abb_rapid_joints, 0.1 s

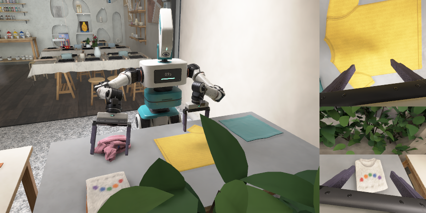R joints 83 46 -67 60 54 -65 25, 738 -471 970, 66 -22 -72, -24 -97 8, 128. L joints 69 11 -56 84 64 -115 61, 492 54 871, 0 0 -100, 0 -100 0, 128. Torso joints 284. Base. Camera 1497 -502 1478, -88 29 -38, 31 95 0
T_ROB_R: MoveAbsJ [83.3,46.1,-66.6,60.0,53.9,-65.3,25.4], vmax, fine, tool0;
T_ROB_R: g_MoveTo 128.0;
T_ROB_L: MoveAbsJ [69.1,11.1,-56.0,83.9,64.0,-115.2,60.6], vmax, fine, tool0;
T_ROB_L: g_MoveTo 128.0;
Set_torso [284.4];
Set_base [0.0,0.0,0.0];

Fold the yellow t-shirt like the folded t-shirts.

T_ROB_R: MoveAbsJ [86.2,44.7,-69.1,58.1,56.8,-68.2,30.1], vmax, fine, tool0;
T_ROB_L: MoveAbsJ [69.3,11.1,-55.9,83.9,64.1,-115.3,60.6], vmax, fine, tool0;
Set_torso [283.0];
Set_base [-0.1,0.0,0.0];
